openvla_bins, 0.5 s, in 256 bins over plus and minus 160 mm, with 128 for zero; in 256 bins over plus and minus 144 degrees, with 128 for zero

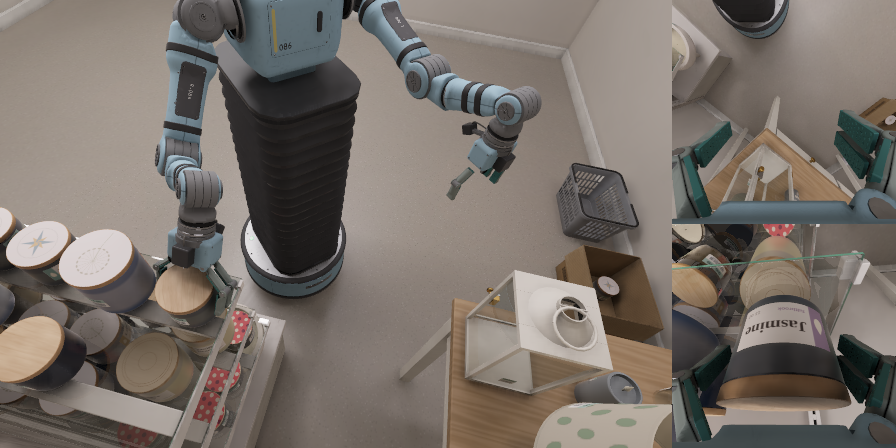R -283 146 680, -22 89 39, 95 29 -12, 120. L 325 -89 839, -7 57 82, 85 -40 35, 120. Camera 1636, 7 -57 -82

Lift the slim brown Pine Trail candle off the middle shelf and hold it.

136 85 155 124 128 126 255 128 128 128 128 128 128 255
